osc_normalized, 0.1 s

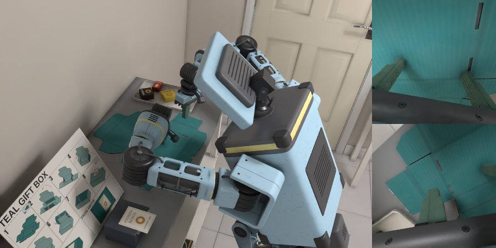R 466 -137 952, 5 5 -100, 24 97 6, 0. L 521 39 876, 20 -7 -98, 31 95 0, 100. Base. Camera -81 1048 1975, 32 -70 -63, -89 -45 5

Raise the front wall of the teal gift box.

[-0.146, 0.030, -0.009, -0.019, 0.001, -0.081, 1.00, 0.000, 0.000, 0.000, 0.000, 0.000, 0.000, -0.82, 0.000, 0.000, 0.000]
